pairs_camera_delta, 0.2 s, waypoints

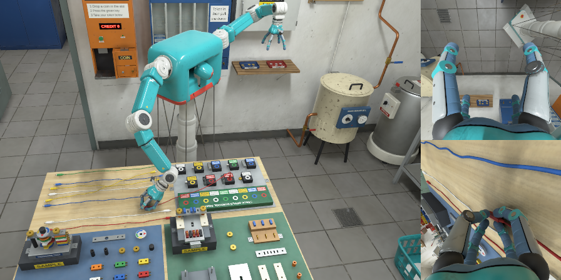R -323 323 1623, -63 73 24, 74 66 -7, 14, tips 0 -12 123, 15 0 123, 0 16 122, -13 0 124. L 381 -574 2006, -4 80 60, -59 47 -66, 126, tips 0 73 123, 73 0 123, 0 -73 123, -73 0 123. Base. Camera 1267, 4 -80 -60

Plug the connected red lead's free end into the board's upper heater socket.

R: position x=-2 y=+2 z=+2 rotation rx=+0.2 ry=-0.1 rz=+0.1 grip=-4 thumb thumb_x=+0 thumb_y=+6 thumb_z=+0 index index_x=+2 index_y=+0 index_z=+0 middle middle_x=+0 middle_y=+1 middle_z=+0 ring ring_x=+6 ring_y=+0 ring_z=+0 | L: position x=+0 y=+0 z=-1 | base forward=+0 left=+0 turn_left=+0.0
